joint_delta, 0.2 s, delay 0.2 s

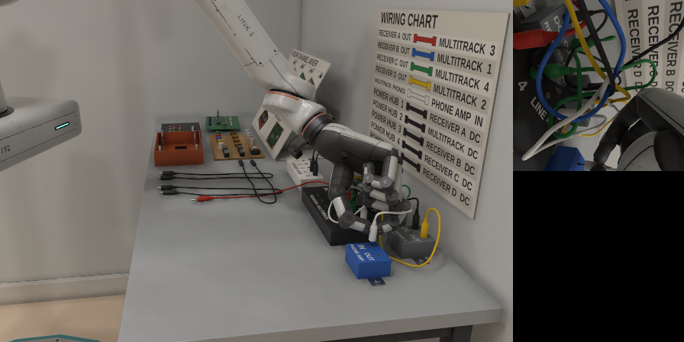R joints -16 58 86 -114 45 67, 800 25 59, 15 -69 -70, 98 20 2, 0, tips 23 53 155, 26 79 158, 9 64 89, -15 61 80, -31 59 72. Torso joints 589. Base. Camera 759 -702 422, -20 92 -34, 98 21 0

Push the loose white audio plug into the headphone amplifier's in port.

R499502500502500499500t503514493i503485491m500500501r500500500l501500500 B500500500
